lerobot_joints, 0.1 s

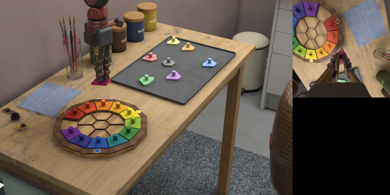R joints 5 44 17 60 0 57 -57, 784 -73 959, 1 -1 -100, 78 -62 1, 13. Torso joints 263. Base. Camera 339 1233 1721, 18 -83 -53, -98 -21 0
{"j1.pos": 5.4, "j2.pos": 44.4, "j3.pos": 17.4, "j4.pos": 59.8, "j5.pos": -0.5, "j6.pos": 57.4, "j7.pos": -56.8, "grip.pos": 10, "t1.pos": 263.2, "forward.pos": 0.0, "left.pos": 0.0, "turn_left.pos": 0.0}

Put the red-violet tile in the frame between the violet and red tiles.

{"j1.pos": 0.3, "j2.pos": 47.8, "j3.pos": 15.7, "j4.pos": 55.9, "j5.pos": 0.1, "j6.pos": 59.9, "j7.pos": -61.4, "grip.pos": 0, "t1.pos": 263.2, "forward.pos": 0.0, "left.pos": 0.0, "turn_left.pos": 0.0}
